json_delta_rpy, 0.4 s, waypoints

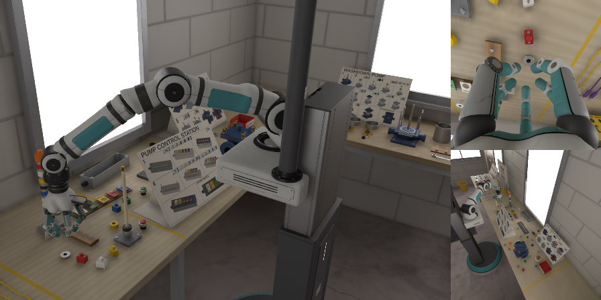R 556 485 887, 0 0 -100, 68 73 0, 38, tips 0 -28 146, 26 -8 146, 16 22 146, -16 22 146, -26 -8 146. Base. Camera -434 1244 1744, 43 -79 -43, -87 -50 4

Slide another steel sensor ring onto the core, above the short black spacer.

{"arm": {"position": {"x": 25.2, "y": 11.2, "z": -2.3}, "rotation": {"roll": 0.0, "pitch": -0.3, "yaw": 0.8}, "grip": 0.26, "thumb": {"thumb_x": 0.0, "thumb_y": -1.1, "thumb_z": 0.8}, "index": {"index_x": 1.0, "index_y": -0.7, "index_z": 0.7}, "middle": {"middle_x": 1.3, "middle_y": 1.1, "middle_z": 0.7}, "ring": {"ring_x": -1.3, "ring_y": 1.1, "ring_z": 0.7}, "little": {"little_x": -1.2, "little_y": -0.6, "little_z": 0.7}}}
